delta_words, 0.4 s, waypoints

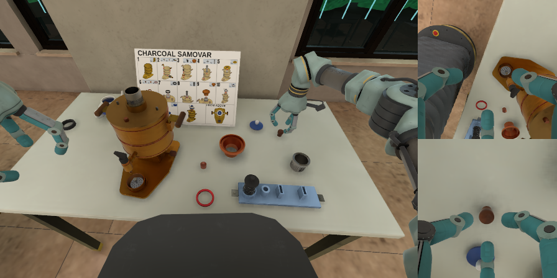R 296 510 539, 0 100 0, -80 0 -60, 40, tips 0 -28 146, 24 14 146, -24 14 146. L -313 261 203, 0 100 0, -73 0 68, 68, tips 0 42 146, 36 -21 146, -36 -21 147. Base. Camera 571, 0 74 67, 100 0 0

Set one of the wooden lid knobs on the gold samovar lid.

R down 37 away 1 tipaway 0 close 7t500504500i497498500m503498500 L right 0 tipaway 0 open 1t500500500i500500500m499500500 B500500500
